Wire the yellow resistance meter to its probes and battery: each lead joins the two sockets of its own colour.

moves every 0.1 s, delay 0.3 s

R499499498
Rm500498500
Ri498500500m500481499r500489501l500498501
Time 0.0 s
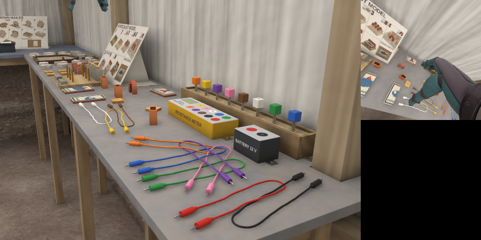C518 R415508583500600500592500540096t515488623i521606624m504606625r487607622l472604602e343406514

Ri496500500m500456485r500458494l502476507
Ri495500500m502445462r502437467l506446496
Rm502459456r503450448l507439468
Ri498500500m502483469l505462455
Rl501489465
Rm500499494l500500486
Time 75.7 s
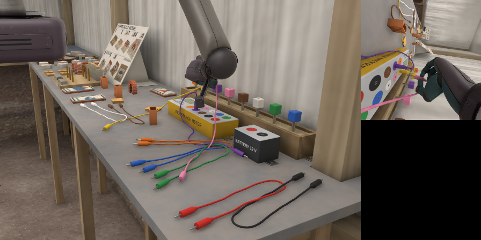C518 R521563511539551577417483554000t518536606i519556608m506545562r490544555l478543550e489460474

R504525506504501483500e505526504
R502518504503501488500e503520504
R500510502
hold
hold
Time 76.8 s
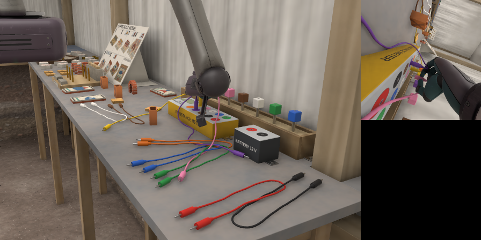C518 R523572513549537579416497554000t518536606i519556608m506545562r490544555l478543550e491470475

hold
Rt502512493i503487492r500499501l501499501
Rt502515492i503486491
Rt503517490i504484489
Rt503518489i504482488
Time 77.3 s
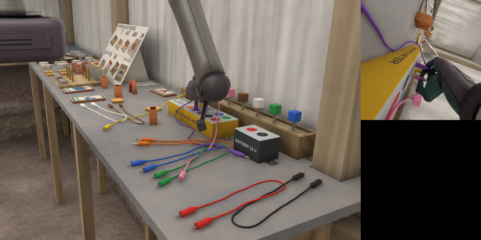C518 R523575514549538578416497554000t517536606i519556608m506545562r490544555l478543550e491472475

R500503499t503523485i505478484
R500507498t504524484i506478483
R501511497
R501513497
R501514497
R502515496
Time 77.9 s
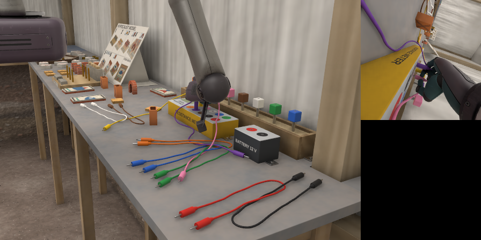C518 R523577514549538578416497554000t517536606i518556608m507545563r490543556l478542551e492474475

R502513496
hold
R500509497
R498503499
R498500500
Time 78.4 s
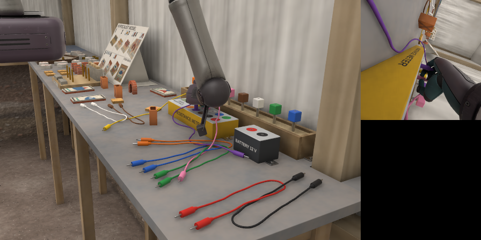C518 R523579514549538578416496554000t515537605i518557608m507545563r490543556l478542551e492476474

R498500500
hold
hold
R498501498t505522485
R497500496t504516490i504484489m500499502r500499502l500499501
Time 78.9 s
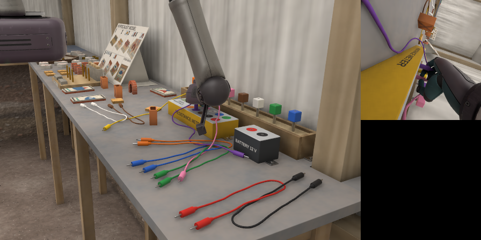C518 R523578514549539578416497555000t516537606i519556608m507545563r490543556l478542551e492475475

R492494489499500500500t502504497i501497496m500499506r500499504l501498505
R486485481496500501500t501494502i499507500m500499510r500497507
R479469477489503505500t501492502i499509499r500498507l500499504
R474456479482507510500t500492502i499509500m499500506
R471455492479515514500t500497499m499500504l500500502
R466462504480522516500m500500501r500500502
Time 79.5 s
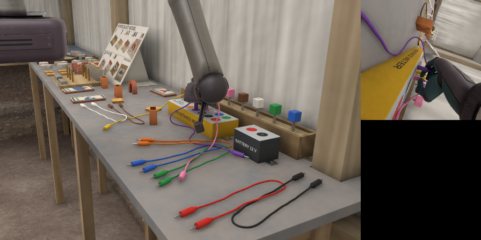C518 R520575509549543576417498555006t518532607i518562607m507544572r490540563l479540556e490469475

R463472513483528517500i500499500l500500502
R462480517486531518500l500500502
R462484519489532519500
R460486520490533519500i500499500
R458487521492533520500e451464507
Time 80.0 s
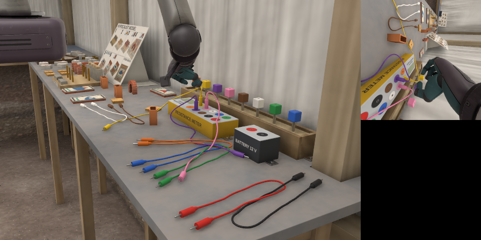C518 R507561509555571544438499578011t518529606i518566607m506544575r490540566l478539559e472440483

R456488523493532521500e453468504
R453491525495532523500
R451493527497531524500
R447495529499530525500
R444497530501530525500
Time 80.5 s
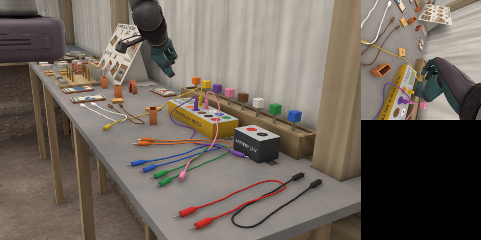C518 R489557518544589511480498598010t518529606i518565607m506544574r490540566l478539559e452425485

R441499532503529525500
R440501532505529525500
R439503533508529525500
R438507533510529524500
R438517533511528523500
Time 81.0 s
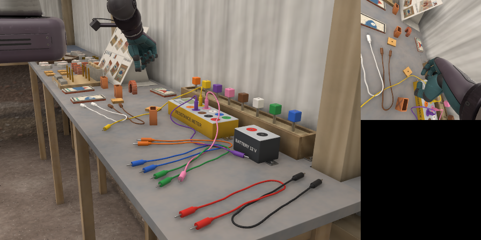C518 R465557530511599500524498597010t518529606i518565607m506544574r490540566l478539559e441421486

R438527533512527521500
R442539531512525518500e480544547
R447549527512523516500e481557551
R456558521513521514500
R465562516513520512500
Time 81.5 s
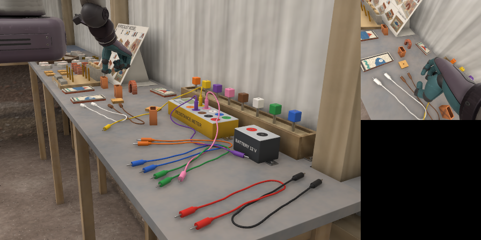C518 R436567546480596519563498577010t518529606i518565607m506544574r490540566l478539559e433429498

R476557510512516510500
R484546505509512507500
R491528502506507504500
R495513500503504502500
R498504499
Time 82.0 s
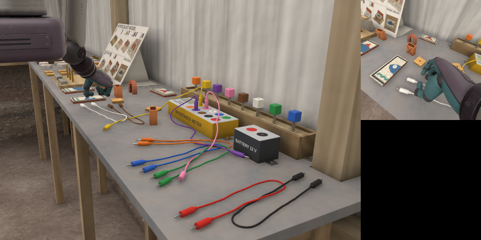C518 R424588553472588538579499561010t518529606i518565607m506544574r490540566l478539559e431457516

hold
hold
hold
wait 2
R500498499
hold
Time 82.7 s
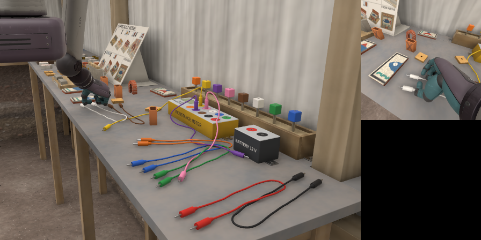C518 R423591553472587541582499558010t518529606i518565607m506544574r490540566l478539559e431462517

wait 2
R499496498t499494500i499506500
R497492498499500500500t498485505i498517506
R495490498497500500500t498482513i497525517
R492489498495500499500t498478517i498522516
R490489497493500499500t500484512
R488488496492500499500t501491505
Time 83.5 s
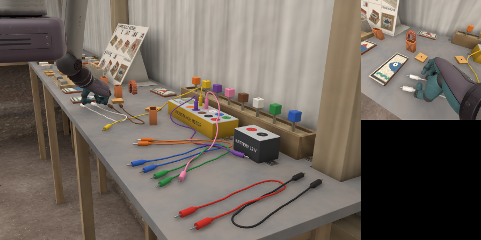C518 R423590553472587541582499558026t516519609i516576612m506544574r490540566l478539559e430460517

R486488496491499499500t500497501
R484489496490499499500t500498500
R484490496489499498500t499499500
R484492496489499499500
R484495495489499499500
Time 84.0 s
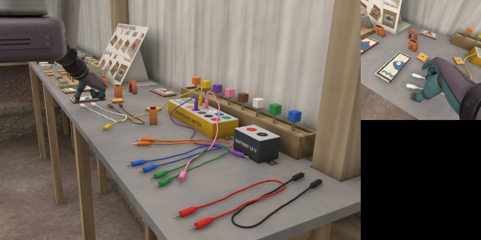C518 R418585552473591531581504558053t516500624i514594625m506544574r490540566l478539559e424451514

R484497496490499499500
R484498496490499499500
R485498496491499499500
R487499496492499499500
R489499497493499499500e471496495
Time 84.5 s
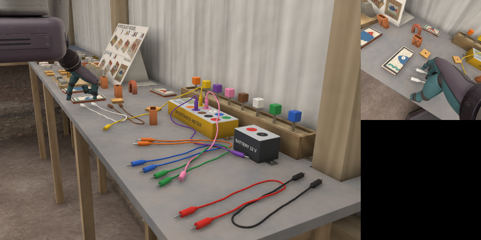C518 R412583550475595516581512558054t515499624i514594625m506544574r490540566l478539559e413445512

R492499498495499499500
R494500498496500499500
R497504499498500500500
R499509499
R500511498
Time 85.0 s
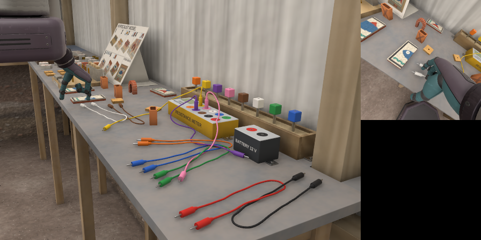C518 R407583548476597506580517557054t515499624i514594625m506544574r490540566l478539559e403443510

R501511499
R500509499
R500508499
R500506499
R500504498
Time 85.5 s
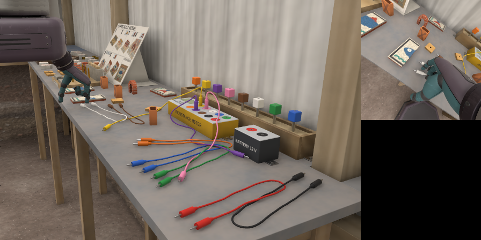C518 R407587548476597504580518557054t515499624i514594625m506544574r490540566l478539559e403447512

R496502495
R492500491
R489499489
R488499488i501500500
R488499488
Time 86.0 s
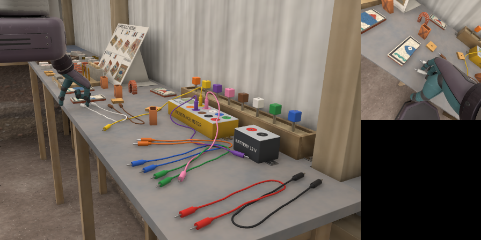C518 R406589547476597505580517557054t515499624i514594625m506544574r490540566l478539559e403448512

R489499488
R493497492
R497494496
R501487500
R503482502
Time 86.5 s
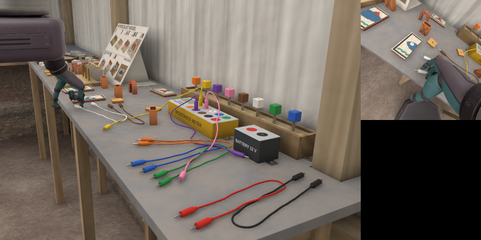C518 R401589543476597505580517557054t515499624i515594625m506544574r490540566l478539559e400447512

R503484502
hold
hold
R500499499
hold
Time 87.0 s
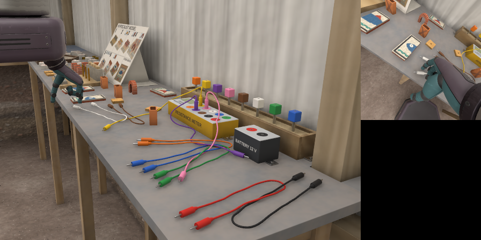C518 R402584544476597505580517557054t515499624i515594625m506544574r490540566l478539559e400443509

hold
R502499499501500500500t500506498i499491493
R504500500502500500500t501511492i500487487
R507500501503500500500t500512485i501487483
R510500502505499500500t501510485i502490489
R513501503506499501500t501511490i501490495
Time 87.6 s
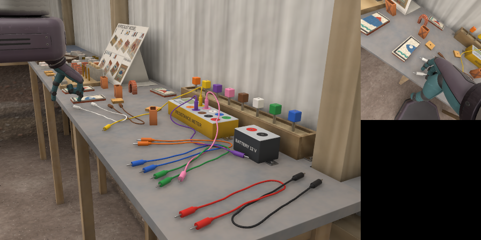C518 R402583544476597505580517557043t515506622i515584619m506544574r490540566l478539559e401443509

R516501504508499501500t501512495i501490499
R518502505509499502500i501495500
R520503506510499502500t501509499i501495500
R521504507511499502500t500499500i500498499
R521505507511498502500t500504498i501490496m500500497r500501498l501500498
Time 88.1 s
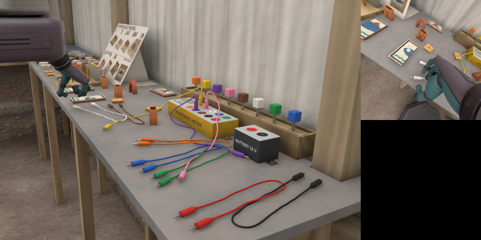C518 R408584547474596515579512560017t517525606i517569608m506544574r490540566l478539559e409445512

R521506507511498502500t501500500i500498500m499500500r500501500l501500500
R521507506511498502500t501502500m500500501
R520508506510498502500t500502500i500499501m500500501
R518508505510498503500t501510497i502490496m500500497r500500497l500500498
R516507505508498502500t500501500i500501500m500500501r499500500l500499500
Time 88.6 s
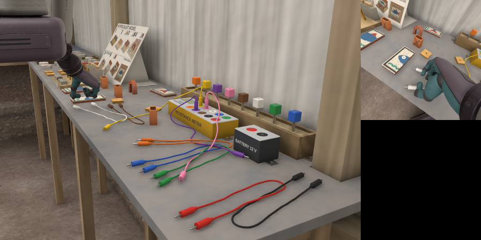C518 R416586550472592527578506563011t518528606i518564607m506544574r491541566l479539559e423452515

R514506504507499502500m500500501
R510504503506499501500r500500502
R507504501i499502501l500500501
hold
hold
